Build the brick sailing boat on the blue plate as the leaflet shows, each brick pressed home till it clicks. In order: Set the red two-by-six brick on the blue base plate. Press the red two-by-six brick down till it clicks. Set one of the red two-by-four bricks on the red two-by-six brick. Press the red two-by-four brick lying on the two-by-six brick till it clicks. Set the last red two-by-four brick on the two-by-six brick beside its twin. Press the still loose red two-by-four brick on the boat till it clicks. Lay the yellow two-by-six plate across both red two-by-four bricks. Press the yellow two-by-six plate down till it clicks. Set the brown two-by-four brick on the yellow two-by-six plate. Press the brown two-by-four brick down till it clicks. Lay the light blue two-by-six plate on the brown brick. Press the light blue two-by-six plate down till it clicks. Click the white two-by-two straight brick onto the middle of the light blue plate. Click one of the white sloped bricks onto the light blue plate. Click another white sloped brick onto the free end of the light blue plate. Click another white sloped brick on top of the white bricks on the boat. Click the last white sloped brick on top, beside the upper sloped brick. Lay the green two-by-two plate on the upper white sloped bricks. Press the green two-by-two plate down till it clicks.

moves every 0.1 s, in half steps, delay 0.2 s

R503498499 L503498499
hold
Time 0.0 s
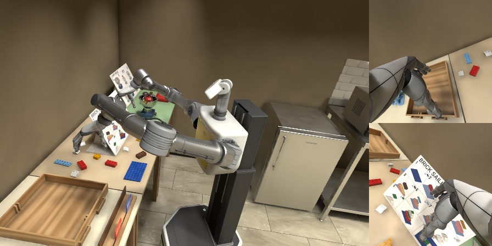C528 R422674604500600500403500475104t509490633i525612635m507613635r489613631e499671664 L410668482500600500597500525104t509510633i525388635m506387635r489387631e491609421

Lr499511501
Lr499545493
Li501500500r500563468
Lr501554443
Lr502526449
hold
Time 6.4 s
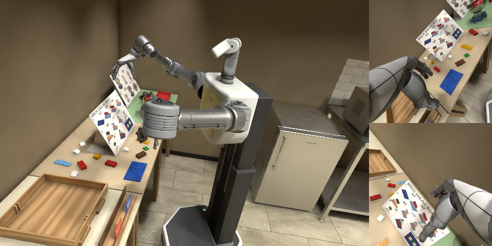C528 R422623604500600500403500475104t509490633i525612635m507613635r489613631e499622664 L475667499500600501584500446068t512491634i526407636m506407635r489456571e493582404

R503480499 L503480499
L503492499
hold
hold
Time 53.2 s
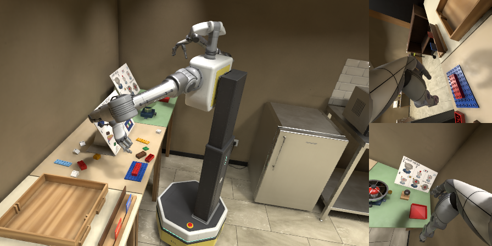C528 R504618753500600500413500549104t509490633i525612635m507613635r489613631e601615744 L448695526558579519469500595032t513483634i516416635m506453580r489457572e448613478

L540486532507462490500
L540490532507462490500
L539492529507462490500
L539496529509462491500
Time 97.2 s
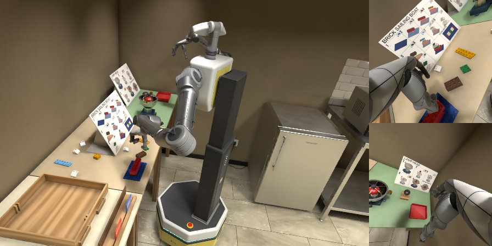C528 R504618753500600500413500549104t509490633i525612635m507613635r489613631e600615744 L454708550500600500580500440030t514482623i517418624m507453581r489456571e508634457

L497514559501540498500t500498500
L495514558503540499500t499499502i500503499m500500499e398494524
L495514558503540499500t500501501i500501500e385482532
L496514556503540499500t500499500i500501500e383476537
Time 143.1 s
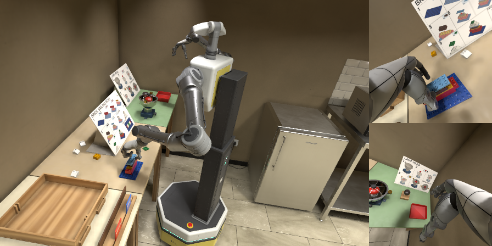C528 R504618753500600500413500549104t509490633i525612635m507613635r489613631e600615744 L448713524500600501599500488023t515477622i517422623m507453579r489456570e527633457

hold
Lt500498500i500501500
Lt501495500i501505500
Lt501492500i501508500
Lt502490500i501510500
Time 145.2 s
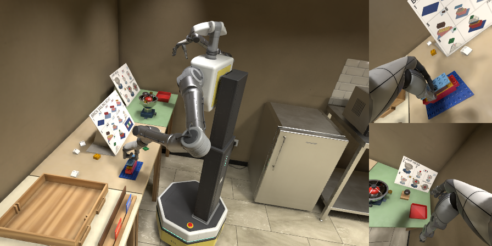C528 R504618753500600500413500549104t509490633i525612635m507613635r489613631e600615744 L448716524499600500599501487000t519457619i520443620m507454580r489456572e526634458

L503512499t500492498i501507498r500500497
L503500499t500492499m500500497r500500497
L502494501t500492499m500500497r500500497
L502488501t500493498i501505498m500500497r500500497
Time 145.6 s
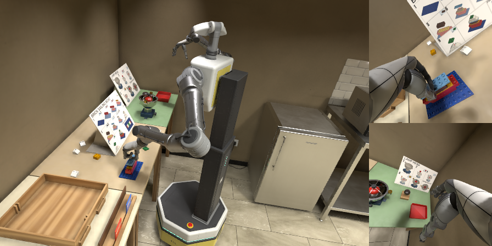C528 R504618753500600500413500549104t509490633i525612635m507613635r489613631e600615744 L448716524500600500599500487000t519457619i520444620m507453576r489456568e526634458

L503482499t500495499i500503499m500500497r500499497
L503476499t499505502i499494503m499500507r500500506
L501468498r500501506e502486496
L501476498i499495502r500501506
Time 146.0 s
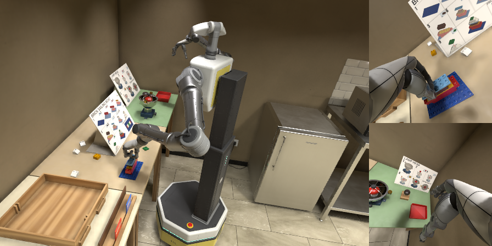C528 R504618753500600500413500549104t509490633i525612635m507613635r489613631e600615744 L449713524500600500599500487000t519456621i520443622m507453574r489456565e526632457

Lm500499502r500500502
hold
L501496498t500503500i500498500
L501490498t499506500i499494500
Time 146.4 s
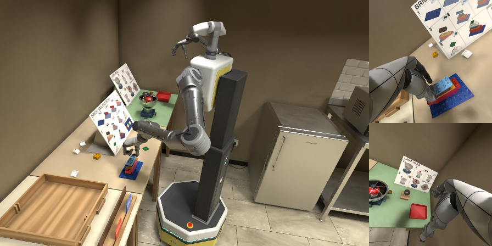C528 R504618753500600500413500549104t509490633i525612635m507613635r489613631e600615744 L449710524500600500599500487000t518460622i519438624m507453580r489457571e527631457

L503482499t499509500i499491500
L503474499t498511500i498490500e505492498
L503474499t498512500i498489500e509496500
Lt498512500i498489500e506500501
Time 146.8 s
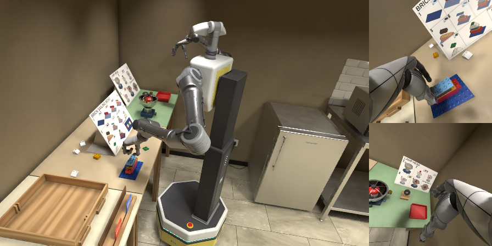C528 R504618753500600500413500549104t509490633i525612635m507613635r489613631e600615744 L449706524500600500599500487012t517469622i518429624m507453580r489457571e527629456

L501496498t498511503i499489502
Lt497512506i499489505
Lt497511509i500491508
Lt497510509i500493509
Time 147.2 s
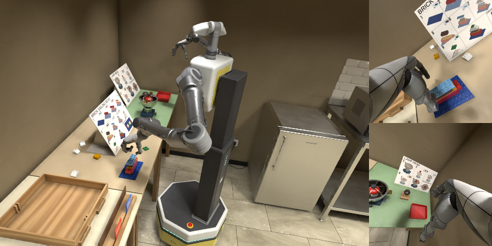C528 R504618753500600500413500549104t509490633i525612635m507613635r489613631e600615744 L449705524500600500599500487033t514483625i516415626m507453580r489457571e528629456

Lt498511505i501491506
Lt498511502i500492503
Li501493501m500500503
Lt499506500i504492500m499497520
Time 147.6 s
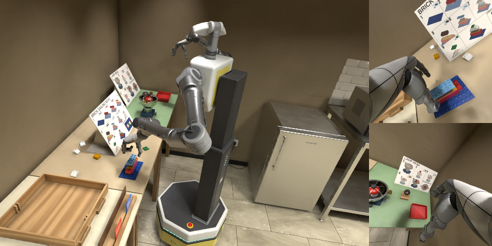C528 R504618753500600500413500549104t509490633i525612635m507613635r489613631e600615744 L449705524500600500599500487053t511497634i516403635m507453580r489457571e528629456

Lt499506500i506490500m499475544
Lt499508499i507490499m500449549
Lt499507499i506493499m501440533
Lm501464511
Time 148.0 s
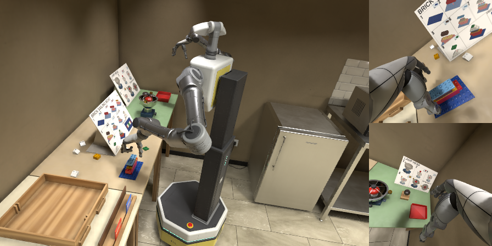C528 R504618753500600500413500549104t509490633i525612635m507613635r489613631e600615744 L449705524500600500599500487078t509506634i522391635m505431624r489457571e528629456

Lm501480501
hold
hold
hold
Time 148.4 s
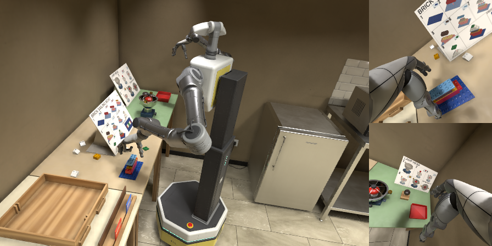C528 R504618753500600500413500549104t509490633i525612635m507613635r489613631e600615744 L449705524500600500599500487104t509510633i526388635m507391636r489457571e528629456

L503480504500504500500t501495501i500505501m500501500
L504464509500508500500t501492501i500508501m500505500e501484494
L508462520500516500500t502489501i500511501m500508500e501490498
L511472532500524500500t502489500i500511500m500510500e488492496
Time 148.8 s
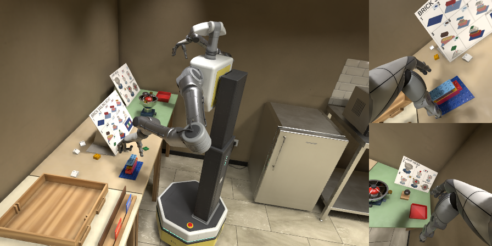C528 R504618753500600500413500549104t509490633i525612635m507613635r489613631e600615744 L449702524500600500599500485102t509508633i526391635m507388636r489457571e527628456

L515486550500532500500t502489500i500510500m500511500
L518498567502536501500t501496500i500504500m500511500
L521508578502538501500t501496500i500504500m500504500
L523512583501538498500m500504500
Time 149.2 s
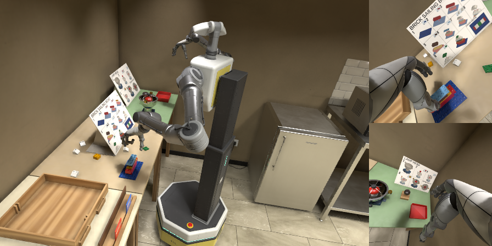C528 R504618753500600500413500549104t509490633i525612635m507613635r489613631e600615744 L451698533500600499595500468075t511494634i526404636m507401636r489457571e524626455

L524514586501538498500t500493500m500501499r500500499
L525516587501538498500t500499500m500501500r500499500e428548522
L526516590503538499500m500501500r500499500e423548528
L525516591503538499500r500500501e418550534
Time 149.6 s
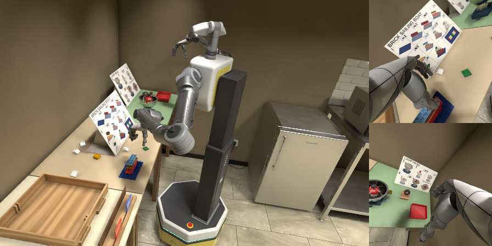C528 R503618753500600500413500549104t509490633i525612635m507613635r489613631e600615744 L456701553500600499580500441066t512489634i526407636m507406635r489457571e507634458

L525518589503538499500e420554542
L525518591501540498500e427566551
L525518591501540498500
L525516591503538499500
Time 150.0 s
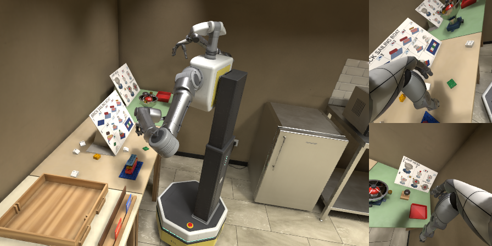C528 R504618753500600500413500549104t509490633i525612635m507613635r489613631e600615744 L460704569500600499564500423068t512491634i526407636m507407635r489456572e494642463

L526518590503538499500e420550569
L525518591503538499500e397532575
L524518590501538498500e379514584
L525518593501540498500e375502596
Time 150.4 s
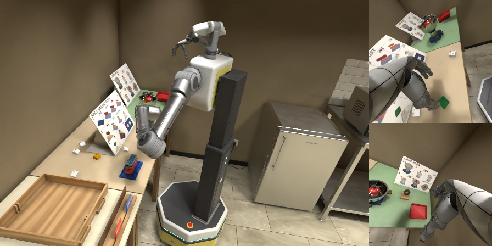C528 R504618753500600500413500549104t509490633i525612635m507613635r489613631e601615744 L466709590499600500538500407068t512491634i526407636m507407635r489456572e474657480

L524518590501540498500e380492603
L525516589501538498500e385484612
L525516589501538498500e390476619
L524516586501538498500e398466626
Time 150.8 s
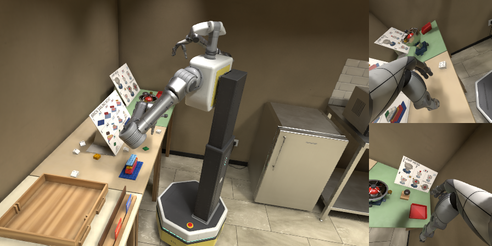C528 R504618754500600500413500549104t509490633i525612635m507613635r489613631e601615744 L470713610499600500511500401068t512491634i526407636m507407635r489456572e450657501

L523516583501538498500e408460628
L521514578501538498500e421454626
L518512563501534498500e437452611
L514508547501530498500e452452595
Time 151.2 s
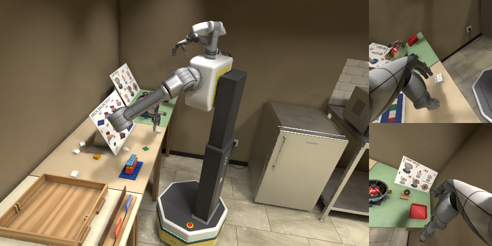C528 R504618754500600500413500549104t509490633i525612635m507613635r489613631e601615744 L475716627499600500484499401068t512491634i526407636m507407635r489456572e432650526

L512504533502524496500e460450578
L507502522501518498500e466446568
L502502510e478462543
Le491482518
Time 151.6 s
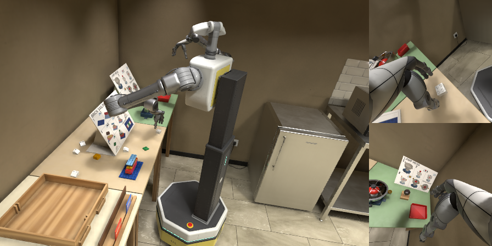C528 R504618754500600500413500549104t509490633i525612635m507613635r489613631e601615744 L477718635500600500466500406068t512491634i526407636m507407635r489456572e423640543

L502500496501502498500
hold
L501498498500500500500
hold
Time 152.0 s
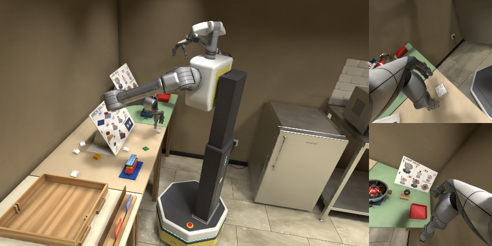C528 R504618753500600500413500549104t509490633i525612635m507613635r489613631e601615744 L477718635500600500464500407068t512491634i526407636m507407635r489456572e422637545

hold
L506518496t500498500i500501500m500502500e500504509
L511538492t501495500i500505500m500505500e502506519
L508548493t501491500i500508500m500508500e501502525
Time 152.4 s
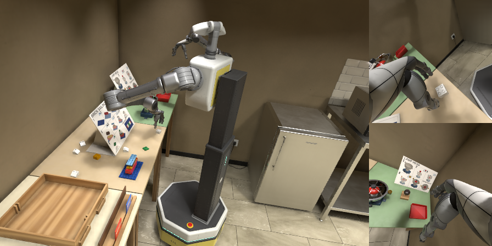C528 R504618754500600500413500549104t509490633i525612635m507613635r489613631e601615744 L477718636500600500465500406068t512491634i526407636m507407635r489456572e422637545

L502544496t502490500i500510500m500510500e499498529
L501538498t502489500i500511500m500511500e500500527
L502528496t502490500i500511500m500511500e499500520
L502514496t501491500i500511500m500511500
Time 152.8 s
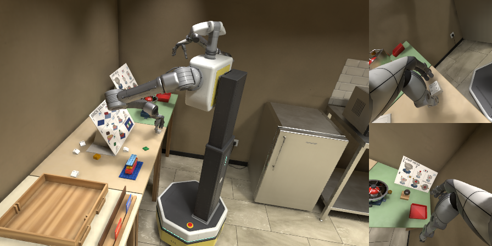C528 R504618754500600500413500549104t509490633i525612635m507613635r489613631e601615744 L478728635500600500465500406049t513482634i526416636m507416636r489456572e422638550

Lt501491501i500511500m500511500
Lt501492501i500506500m500506500
Lt500496499i499503499m500503499r500500499
Lt502481494i498509497m500509496r500500497
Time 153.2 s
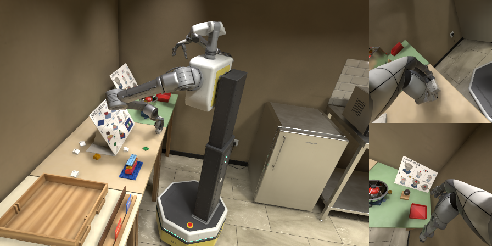C528 R504618754500600500413500549104t509490633i525612635m507613635r489613631e601615744 L478731635500600500465500406028t515473635i526428636m507428636r489456572e422639552

Lt503469488i498515495m499515493
L501500498t504466486i498517494m499516492r500500497
Lt503466486i498518494m499517492r500500497
Lt503466486r500500497
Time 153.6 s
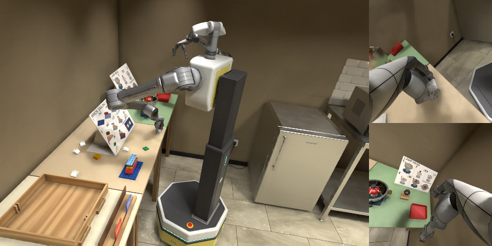C528 R504618754500600500413500549104t509490633i525612635m507613635r489613631e601615744 L478731635500600500465500406025t515471634i526429635m507429635r489456569e422639552

Lt503466487r500500497
L499494497t503466486r500500497
L498478495500498500500t503466487r500499497e493482501
L499460488500492500500t503467487r500499497e488472492
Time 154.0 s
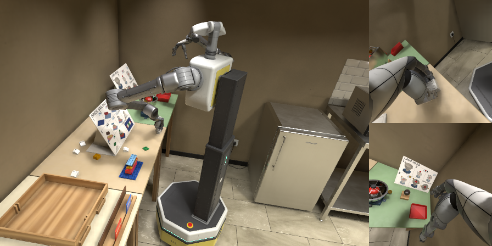C528 R504618754500600500413500549104t509490633i525612635m507613635r489613631e601615744 L478731635500600500465500406025t515471634i526429635m507429635r489456565e422639552

L498454477500484500500t503467487r500499497e493484465
L492458462500476500500t503467487i497517494m499516493r500499498e504502435
L487464442500468500500t503467487e514512406
L481470427502462501500t503468487r500498499e523514388
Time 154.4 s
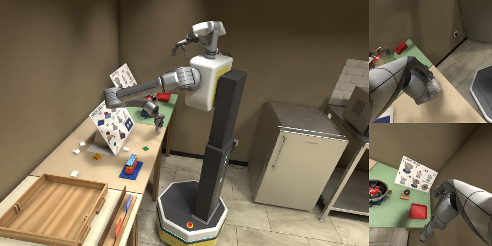C528 R504618754500600500413500549104t509490633i525612635m507613635r489613631e601615744 L477723631500600500475500403025t515471634i526429635m507429635r489455561e421636544

L478476415502460501500t503467487e535516374
L477478412500460500500t503467487e540508377
L475480407500462500500t503467487
L475480407500462500500t503466487
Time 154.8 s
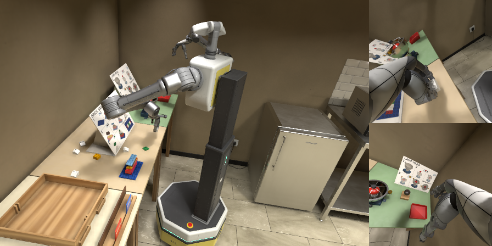C528 R504618753500600500413500549104t509490633i525612635m507613635r489613631e601615744 L473718617501600501499501400025t515471634i525429635m507429635r489453560e426638526

L476482405500460500500t503466487e563488380
L476482405500460500500t503466487e582494373
L476482402499460502500t503466487e594490377
L476482402499460502500t503466487e595478389
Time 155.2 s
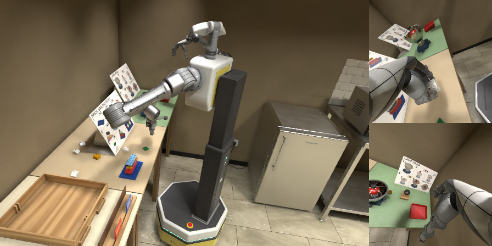C528 R504618754500600500413500549104t509490633i525612635m507613635r489613631e601616744 L468713598501600501527501404025t515471634i525429635m507429635r489453560e436636501

L476484402500460500500t503466487e596468399
L475484404500460500500t503466487e595460409
L475482404499460502500t503466487e600458418
L476482405499460502500t503466487e605460425
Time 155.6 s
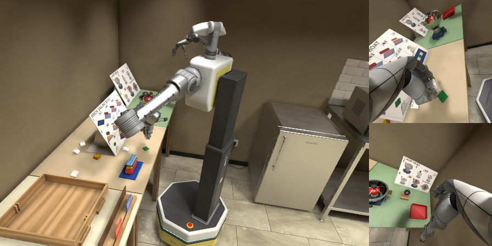C528 R504618753500600500413500549104t509490633i525612635m507613635r489613631e601615744 L462709576502600501556500417025t515471634i525429635m507429635r489453560e460629473

L476484405499460502500t503466487e603458434
L475484404499460502500t502466487e600456445
L475484404499460502500t502466487e600458454
L475484407499460502500t502466487e608470459
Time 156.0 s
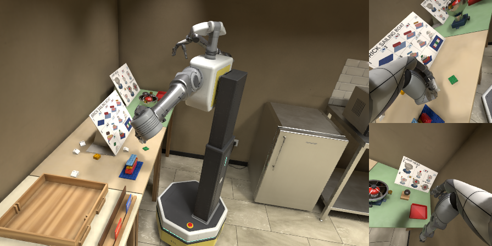C528 R504618753500600500413500549104t509490633i525612635m507613635r489613631e601615744 L457705557501600502576500436025t515471634i525429635m507429635r489453560e480618460

L475486407499460502500t502466487e622490468
L476488410499460502500t502466487e632510475
L479494413499460502500t502466487e628526486
L481500423499462502500t502466487e617544499
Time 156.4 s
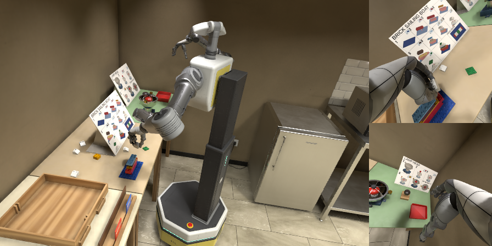C528 R504618753500600500413500549104t509490633i525612635m507613635r489613631e601615744 L452702539501600502591500459025t515471634i525429635m507429635r489453560e503614453

L485514441499466502500t502466487e600564510
L491526460499472502500t502466487e582574519
L495534475499480502500t502466487e565576526
L498534486t502466487e552566526
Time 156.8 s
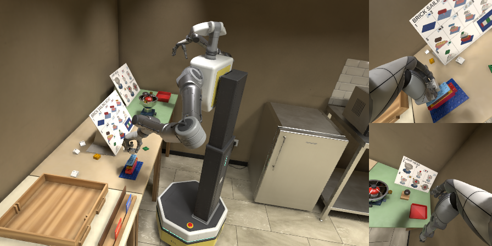C528 R504618753500600500413500549104t509490633i525612635m507613635r489613631e600615744 L449704527500600503598501482025t515471634i525429635m507429635r489453560e524624454

L501522494500496500500t502466486e533544519
Lt502466486e512518508
Lt502467487
L501500498t502467487
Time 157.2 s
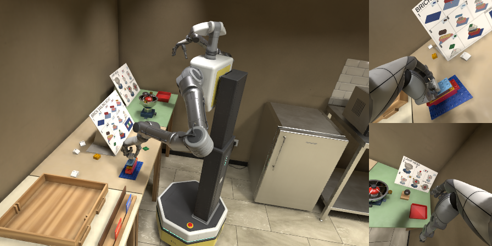C528 R504618753500600500413500549104t509490633i525612635m507613635r489613631e600615744 L449709525500600502599501487025t515471634i525429635m507429635r489453560e531634458

Lt502467487
Lt502467487
Lt502467487
L501500498t502467487
Lt501467487i499517494
Lt501467487
Lt501467487
Lt501467487i497516495
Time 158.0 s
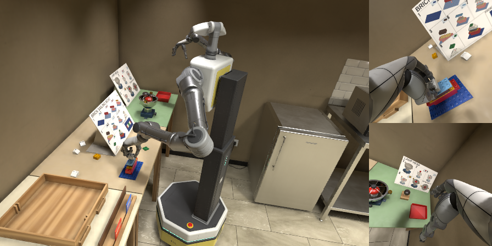C528 R504618753500600500413500549104t509490633i525612635m507613635r489613631e600615744 L448709525500600502599501487025t515471634i526429635m507429635r489453560e531634458

L501502498t501467487
L501506498497498501500t501467487
L503508499497496501500t501467487
L503506499t501467487
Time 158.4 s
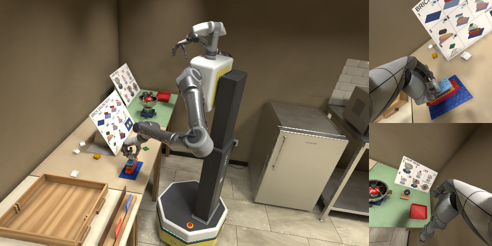C528 R504618753500600500413500549104t509490633i525612635m507613635r489613631e600615744 L448709525500600502599501487025t515471634i526429635m507429635r489453560e531635458

L501504498t501467487
L500506500t501467487
Lt501467487
Lt501467487
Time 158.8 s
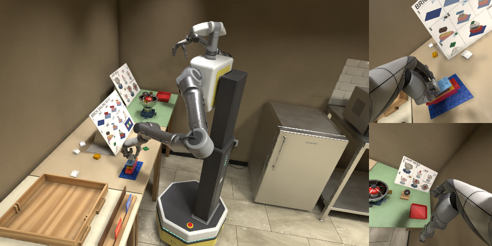C528 R504618753500600500413500549104t509490633i525612635m507613635r489613631e600615744 L448711525499600501599501488025t515471634i526429635m507429635r489453560e531636459

Lt501467487
Lt501467487
Lt501467487
L501504498t501467487
L501508498t501467487
L501512498t501467487
L501518498t501467487
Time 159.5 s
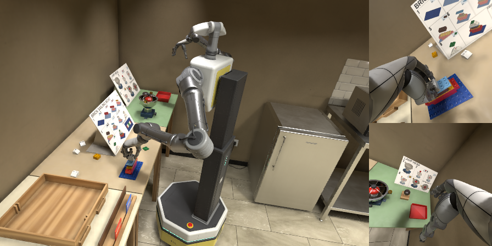C528 R504618753500600500413500549104t509490633i525612635m507613635r489613631e600615744 L448711525499600501599501488025t515471634i526429635m507429635r489453560e531637459

L502518496t501467487
Lt501467487
Lt503466487i497517494m499516493
Lt503466487i497518494m499517493
